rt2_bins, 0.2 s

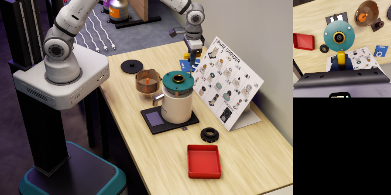R 518 307 300, 0 1 -100, -73 68 0, 16. Base. Camera 1201 -1017 1343, -43 63 -64, 82 57 0

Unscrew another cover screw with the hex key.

0 128 128 128 127 127 210 255 128 128 128
